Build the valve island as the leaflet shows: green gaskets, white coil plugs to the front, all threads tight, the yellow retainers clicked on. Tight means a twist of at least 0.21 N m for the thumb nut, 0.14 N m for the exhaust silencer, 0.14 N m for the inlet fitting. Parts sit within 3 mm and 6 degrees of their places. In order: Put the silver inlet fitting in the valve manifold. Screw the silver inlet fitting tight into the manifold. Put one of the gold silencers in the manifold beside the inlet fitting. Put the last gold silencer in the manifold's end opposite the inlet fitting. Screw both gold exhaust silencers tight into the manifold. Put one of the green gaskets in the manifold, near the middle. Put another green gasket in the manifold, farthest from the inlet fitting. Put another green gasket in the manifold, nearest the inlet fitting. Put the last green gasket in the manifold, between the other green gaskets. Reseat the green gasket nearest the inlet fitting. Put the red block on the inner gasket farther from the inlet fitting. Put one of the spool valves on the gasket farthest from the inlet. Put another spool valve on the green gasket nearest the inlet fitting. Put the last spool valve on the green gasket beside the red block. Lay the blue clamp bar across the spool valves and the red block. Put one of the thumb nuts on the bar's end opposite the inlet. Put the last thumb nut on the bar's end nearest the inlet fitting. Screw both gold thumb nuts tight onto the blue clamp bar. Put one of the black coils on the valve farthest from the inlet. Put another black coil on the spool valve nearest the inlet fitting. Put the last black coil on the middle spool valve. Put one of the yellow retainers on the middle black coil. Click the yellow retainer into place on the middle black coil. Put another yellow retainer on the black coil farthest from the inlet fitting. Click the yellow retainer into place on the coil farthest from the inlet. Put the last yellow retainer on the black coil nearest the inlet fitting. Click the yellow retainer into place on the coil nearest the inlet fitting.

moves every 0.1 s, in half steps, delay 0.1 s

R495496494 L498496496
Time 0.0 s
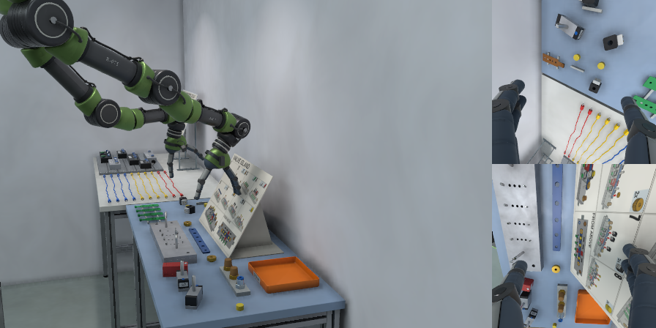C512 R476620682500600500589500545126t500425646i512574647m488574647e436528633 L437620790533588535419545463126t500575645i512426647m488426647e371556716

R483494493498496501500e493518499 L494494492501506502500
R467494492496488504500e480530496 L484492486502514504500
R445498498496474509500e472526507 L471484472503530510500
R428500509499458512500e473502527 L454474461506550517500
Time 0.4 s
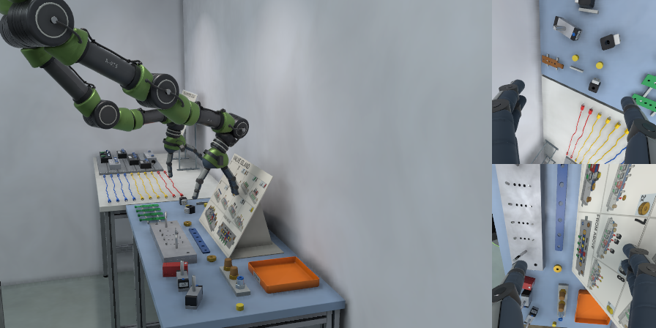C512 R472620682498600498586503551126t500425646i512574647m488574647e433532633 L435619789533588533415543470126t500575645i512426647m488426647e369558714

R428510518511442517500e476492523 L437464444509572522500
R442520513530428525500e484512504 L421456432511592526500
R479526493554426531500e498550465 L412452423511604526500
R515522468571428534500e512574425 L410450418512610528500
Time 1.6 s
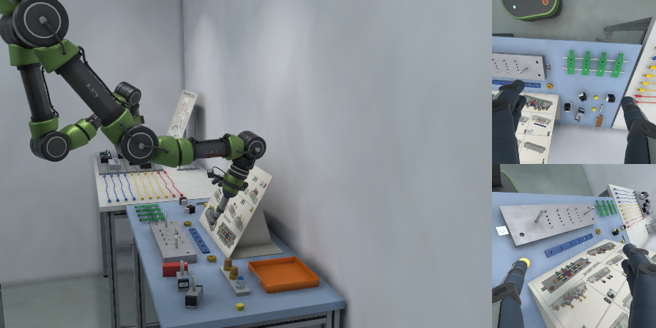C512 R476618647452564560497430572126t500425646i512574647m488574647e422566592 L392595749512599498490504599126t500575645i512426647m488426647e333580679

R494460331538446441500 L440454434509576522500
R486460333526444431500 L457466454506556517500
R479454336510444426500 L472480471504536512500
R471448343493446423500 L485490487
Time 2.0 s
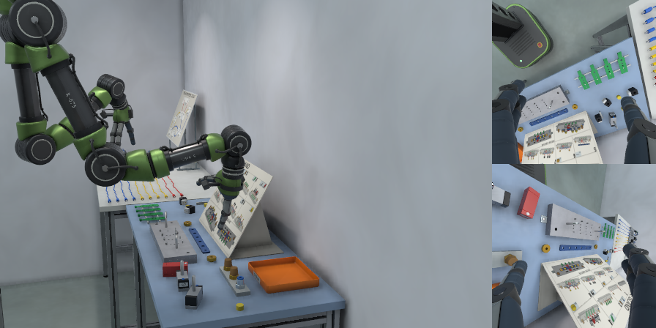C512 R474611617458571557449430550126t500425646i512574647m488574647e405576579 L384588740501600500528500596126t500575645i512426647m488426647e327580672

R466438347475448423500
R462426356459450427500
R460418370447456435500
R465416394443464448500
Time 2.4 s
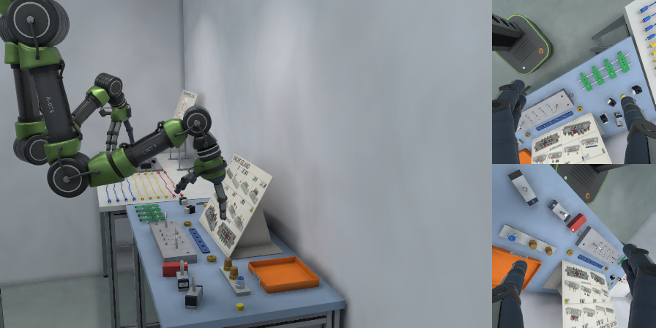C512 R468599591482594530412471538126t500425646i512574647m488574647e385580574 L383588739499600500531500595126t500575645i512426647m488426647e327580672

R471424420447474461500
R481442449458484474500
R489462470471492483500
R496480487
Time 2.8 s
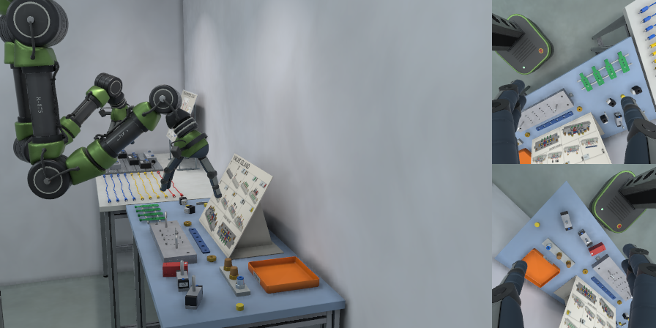C512 R464589579499600502405498531126t500425646i512574647m488574647e377580573 L383588740499600500531500595126t500575645i512426647m488426647e327580672

hold
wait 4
L496498497
hold
hold
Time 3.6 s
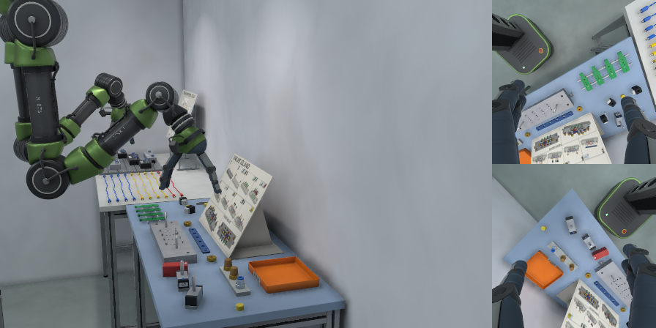C512 R464588579500600500405500531126t500425646i512574647m488574647e377580573 L383588739500600500531500595126t500575645i512426647m488426647e327580672

hold
hold
B502506495
B507519486
R496498502 B514534475
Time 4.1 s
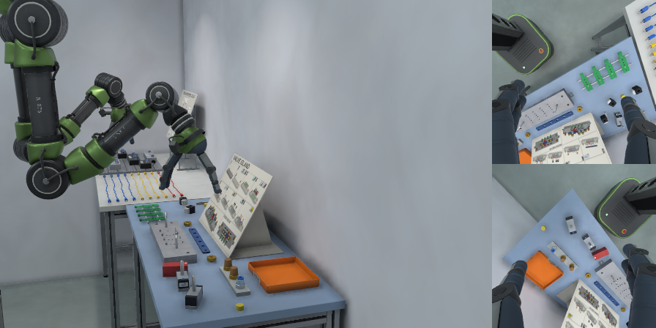C512 R464588578500600500405500532126t500425646i512574647m488574647e376580576 L384587740499600500532500595126t500575645i512426647m488426647e327580675

R495496512 B519545467
B522551462
B522552461
B520547465
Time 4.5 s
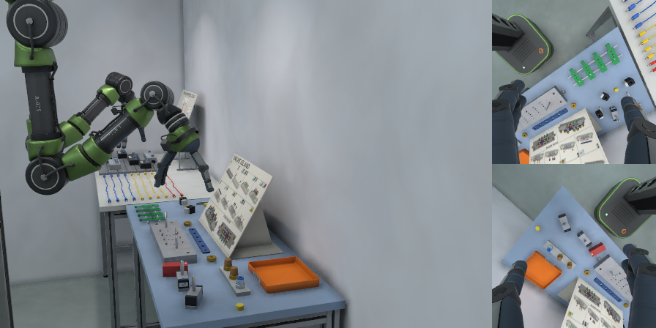C512 R458587587500600500409500541126t500425646i512574647m488574647e370580593 L394588756500600500541500591126t500575645i512426647m488426647e333580697

B515537472
B509522483
hold
hold
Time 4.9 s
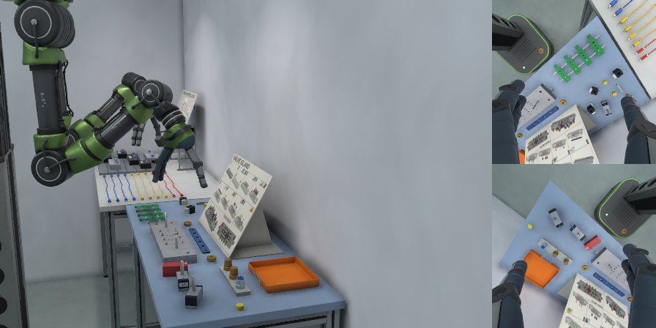C512 R456587594500600500412500547126t500425646i512574647m488574647e368580603 L403588767499600500547501588126t500575645i512426647m488426647e336580708

hold
hold
hold
hold
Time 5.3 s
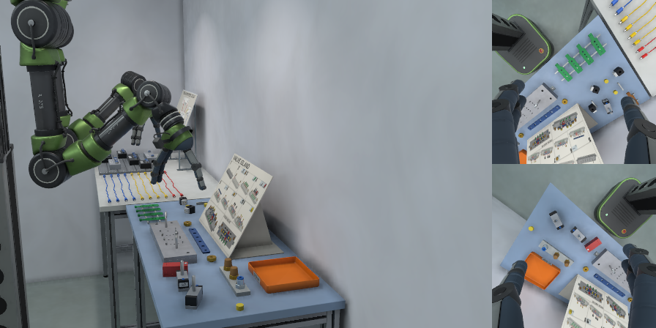C512 R455588591500600501412500547126t500425646i512574647m488574647e368580602 L403587764500600500547500588126t500575645i512426647m488426647e336580708

hold
hold
hold
hold
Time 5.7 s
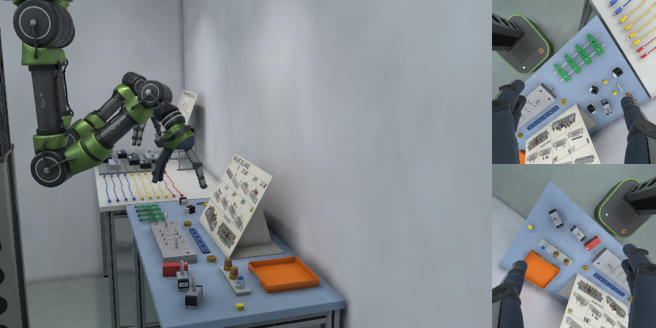C512 R455588593500600500412500547126t500425646i512574647m488574647e368580603 L403588765499600500547500588126t500575645i512426647m488426647e336580708

hold
hold
R498496501 L498496501
R498484501e500486500 L498484501e500486500
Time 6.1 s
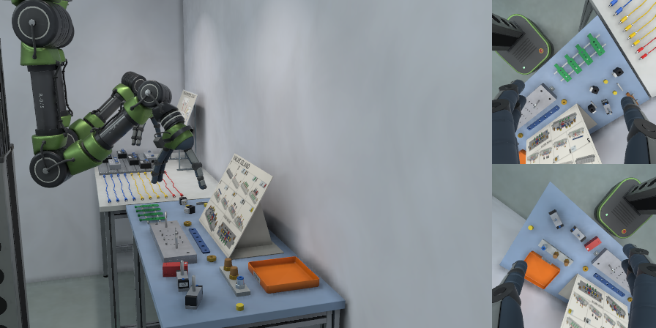C512 R455588592500600500412500547126t500425646i512574647m488574647e368580602 L403588765500600500547500588126t500575645i512426647m488426647e336580708

R497468499e500470500 L497468499e500470500
R497458499e500456500 L497458499e499456498
R497462499e498460501 L497462499e499460498
R497476499e500474500 L497476499e500474500
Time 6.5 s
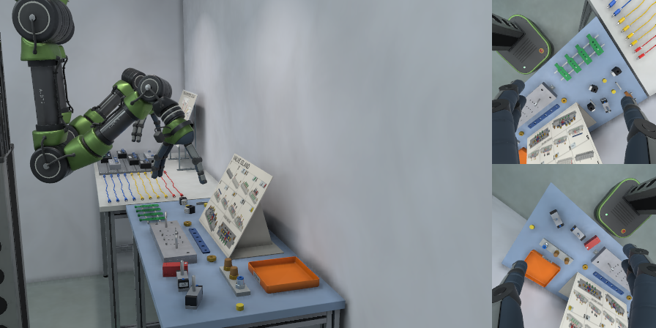C512 R455582593500600500412500547126t500425646i512574647m488574647e368574602 L403582765500600500547500588126t500575645i512426647m488426647e336574708

hold
hold
hold
B500498500
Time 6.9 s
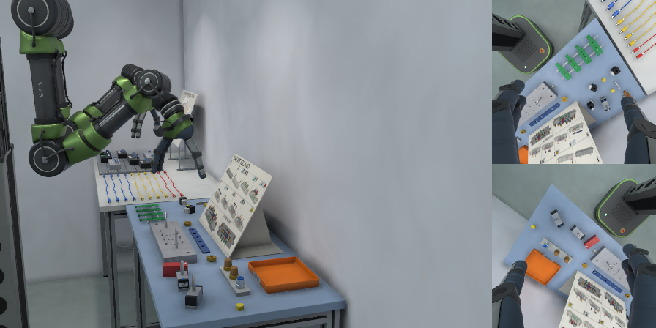C512 R455580593500600500412500547126t500425646i512574647m488574647e368573602 L403581765499600500547500588126t500575645i512426647m488426647e336573708

B500493500
B500484500
B500474500
B500465500
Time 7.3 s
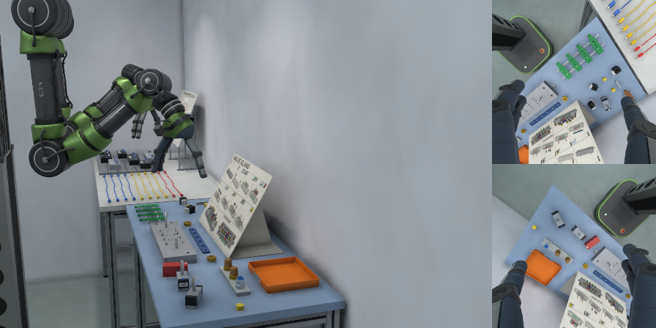C512 R456580590500600500412500547126t500425646i512574647m488574647e370573597 L404581762500600500547501588126t500575645i512426647m488426647e338573703

B500457500
B501450500
B501444500
B500439499
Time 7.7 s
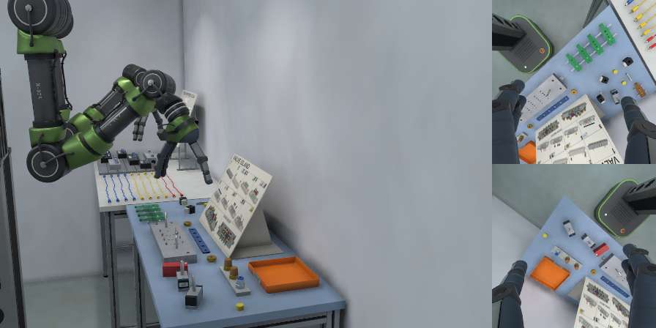C512 R462580571500600500412500547126t500425646i512574647m488574647e376573578 L410580743500600500547500588126t500575645i512426647m488426647e344573684

B500435499
B500433500
B501432500
B500432500
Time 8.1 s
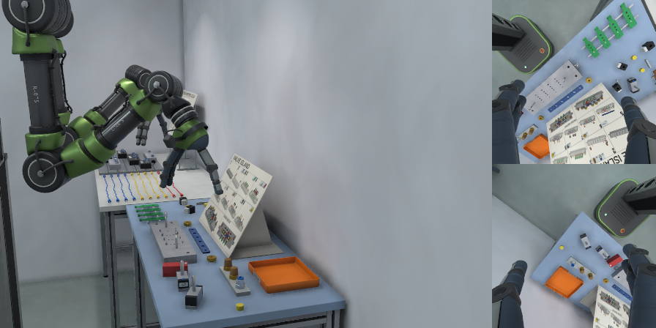C512 R470580545500600500412500547126t500425646i512574647m488574647e384573552 L418581718500600500547500588126t500575645i512426647m488426647e352573657

B501434500
B500437500
B500442499
B500447499
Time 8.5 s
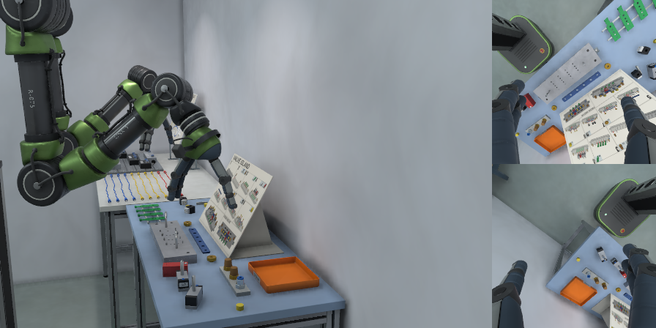C512 R478581518500600500412500547126t500425646i512574647m488574647e392573526 L426580691499600500547500588126t500575645i512426647m488426647e360573632

B501454500
B501461500
B500469500
B500478500
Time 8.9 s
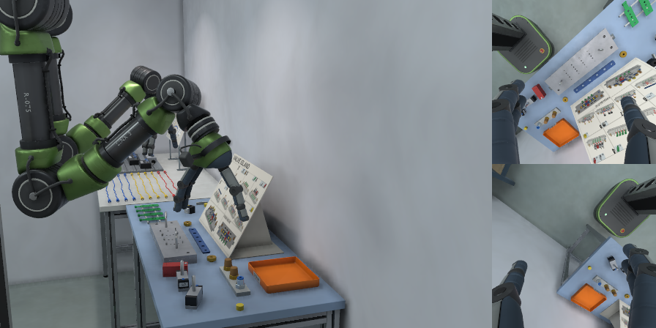C512 R484581501500600500412500547126t500425646i512574647m488574647e397573510 L432580673499600500547500588126t500575645i512426647m488426647e365573616

B500488500
hold
hold
hold
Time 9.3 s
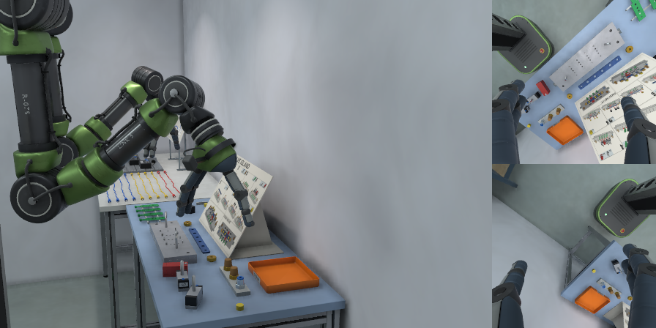C512 R485580496500600500412500547126t500425646i512574647m488574647e398573507 L433580669499600500547500588126t500575645i512426647m488426647e366573613

hold
hold
hold
L502498490505492493500t500492500i500508500m500508500
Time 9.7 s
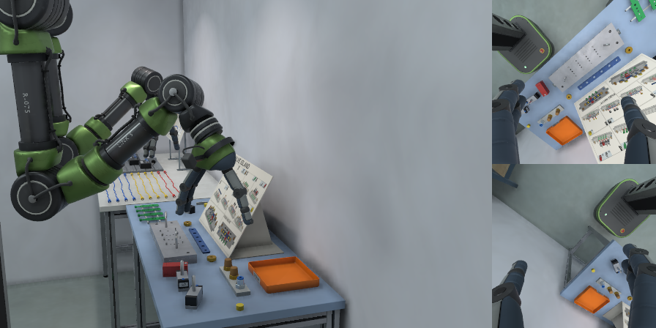C512 R485580497500600500412500547126t500425646i512574647m488574647e398573507 L433581670500600500547500588126t500575645i512426647m488426647e366573613

L504498487513482485500t500488500i500512500m500512500
L511500477517462471500t500489500i500511500m500511500
L519500466518444460500t500489500i500511500m500511500
L527500455514428448500t500489500i500511500m500511500
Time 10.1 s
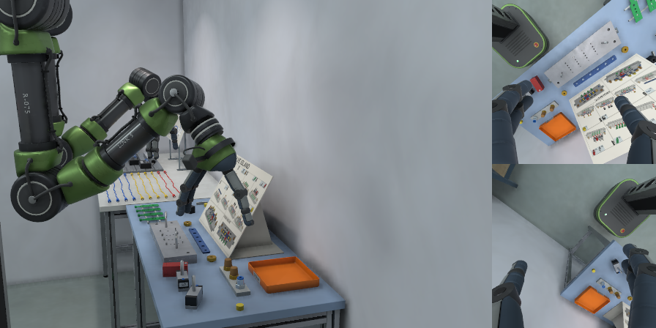C512 R485580497500600500412500547126t500425646i512574647m488574647e398573507 L435580667510599508533490594108t500563646i512438647m488438647e359572609

L535500449508420440500t500489500i500511500m500511500
L539500445497414435500t500489500i500511500m500511500
L541502444485412429500t500489500i500511500m500511500
L543502443470412426500t500489500i500511500m500511500
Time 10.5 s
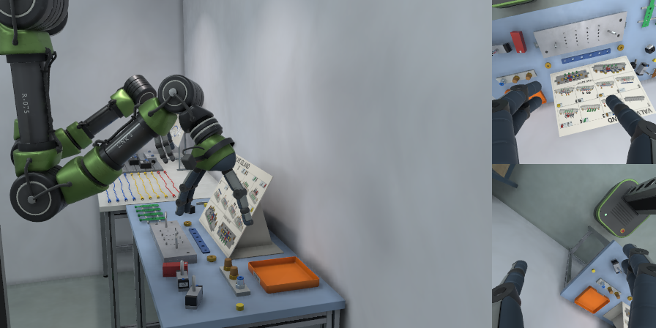C512 R485580497500600500412500547126t500425646i512574647m488574647e398573507 L441580658537590522481485597082t500550646i512451647m488451647e350571609

L545502442458414425500t500489500i500511500m500511500
L547502441445420425500t500489500i500512500m500512500
L547502441437424427500t500488500i500512500m500512500
L544502440426428432500t500488500i500512500m500512500
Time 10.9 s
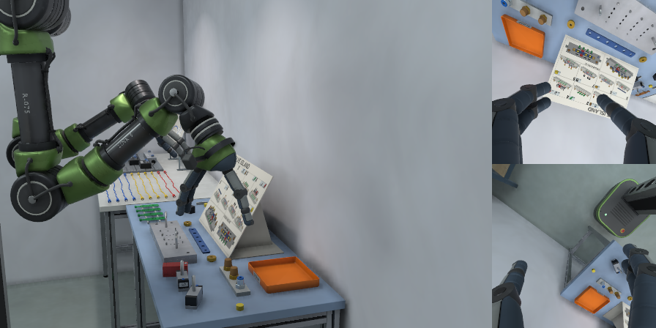C512 R485580497500600500412500547126t500425646i512574647m488574647e398573507 L450581648562574526438527574056t500537646i512464647m488464647e349571611

L544500440416432439500t500494500i500504500m500504500
L547500441409438447500t500491497i500508498m500508498
L548498440403442454500t500496500i500504500m500504500
L549500442401442467500t500491498i500507499m500507499
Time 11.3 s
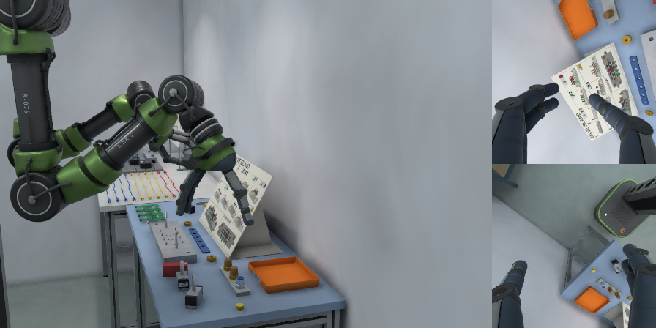C512 R485580497500600500412500547126t500425646i512574647m488574647e398573507 L459581637576561521436574520036t500526645i512474646m488474646e351572611

L549502442397442477500t500483494i500513496m500513496
L551514441397442491500t500497499i500503499m500503499
L551528441397440500500t500505502i500498501m500498501
L553546440399436512500
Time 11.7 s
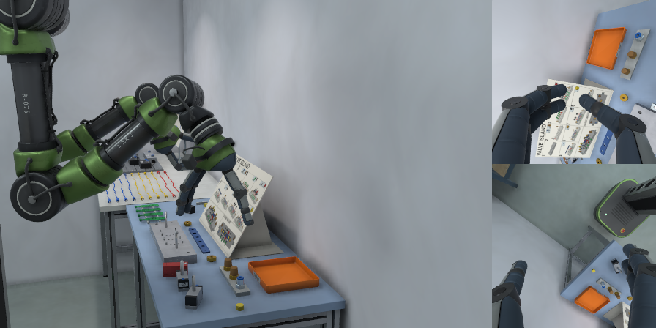C512 R485580497500600500412500547126t500425646i512574647m488574647e398573507 L467583627577562512450572452017t500516642i512482644m488482644e358572611

L554562442402430524500
L554582442410424534500
L554596442419418543500
L556604441428412549500
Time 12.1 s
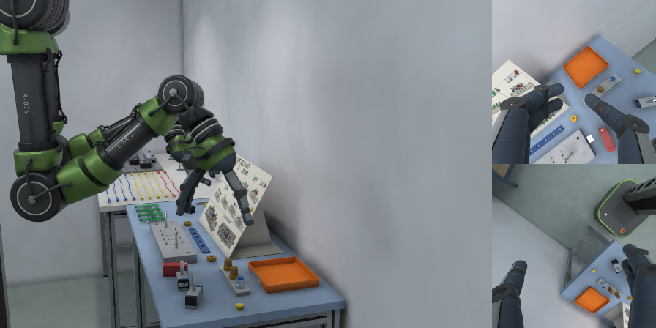C512 R485580497500600500412500547126t500425646i512574647m488574647e398573507 L476595616562578504474525407029t500524645i512477646m488477646e367573613

L557606440437406554500
L556608438448400553500
L556610438458396550500
L555610439468394543500
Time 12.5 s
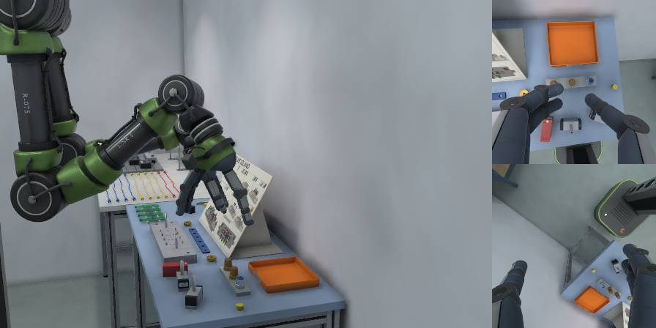C512 R485580497500600500412500547126t500425646i512574647m488574647e398573507 L485615605531595500528491405029t500524645i512477646m488477646e379572614

L556610441478394538500
L549604446487402529500
L544596454494416523500
L532582466498436514500
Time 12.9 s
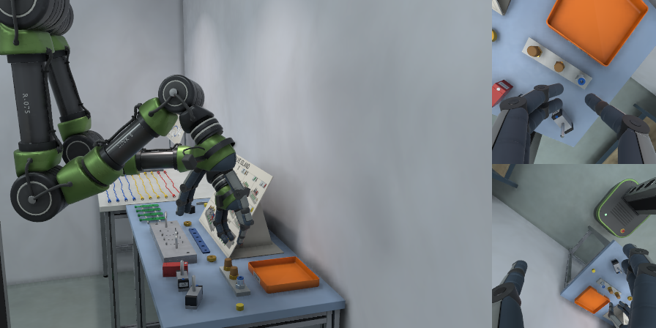C512 R485580497500600500412500547126t500425646i512574647m488574647e398573507 L493634595507600500580495440029t500524645i512477646m488477646e391569611

L524568477500456509500
L513548489500476504500
L505530497
hold
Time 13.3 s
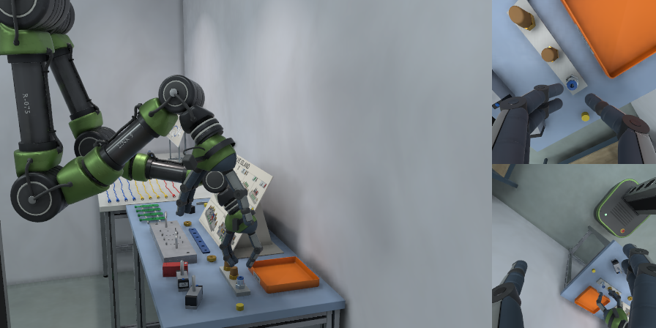C512 R485580497500600500412500547126t500425646i512574647m488574647e398573507 L497646591500600500593500462029t500524645i512477646m488477646e398567609

hold
L498500501
hold
hold
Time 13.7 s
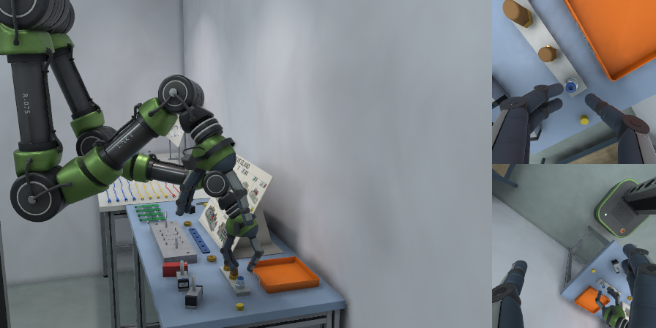C512 R485580497500600500412500547126t500425646i512574647m488574647e398573507 L497647591500600500593500462029t500524645i512477646m488477646e398567609

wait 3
L497498504
hold
hold
L498498501
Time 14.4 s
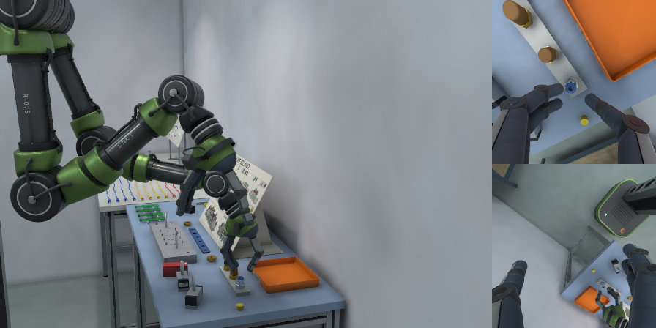C512 R485580497500600500412500547126t500425646i512574647m488574647e398573507 L497647591500600500593500462029t500524645i512477646m488477646e398567609

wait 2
L497508499
L496520500500498500500
L494536501
L494544501
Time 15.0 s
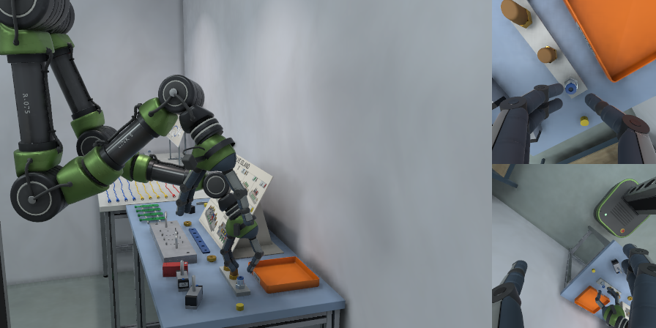C512 R485580497500600500412500547126t500425646i512574647m488574647e398573507 L497649591500600500593500463029t500524645i512477646m488477646e399567608

L496542500
L497534499
L498520501
hold
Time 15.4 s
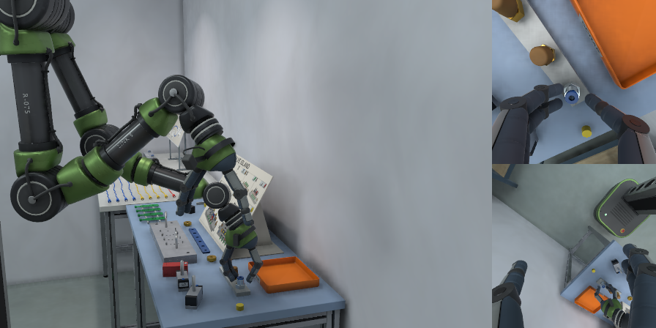C512 R485580497500600500412500547126t500425646i512574647m488574647e398573507 L497657591500600500593500463029t500524645i512477646m488477646e402565608

L498500501
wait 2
Lt500495500i500504500m500504500
hold
Lt500495500i500505500m500505500
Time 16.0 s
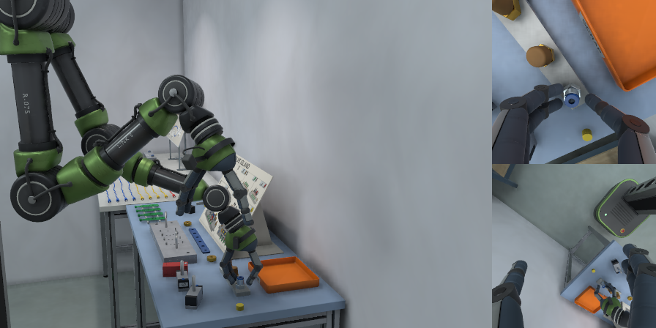C512 R485580497500600500412500547126t500425646i512574647m488574647e398573507 L497657591500600500593500463026t500522645i512479646m488479646e402565608

Lt500495500i500505500m500505500
Lt500495500i500504500m500504500
Lt500495500i500505500m500505500
Lt500495500i500505500m500505500
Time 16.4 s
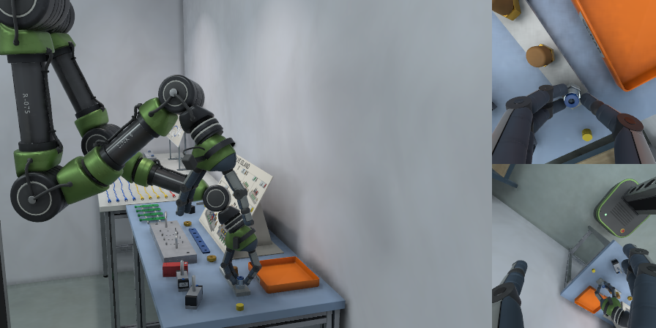C512 R485580497500600500412500547126t500425646i512574647m488574647e398573507 L497657591500600500593500463015t500516645i512484647m488484646e402565608

Lt500499500i500501500m500501500
Lt500495498i500503499m500503499
Lt500490495i500507497m500506497
Lt500487494i500510496m500509496
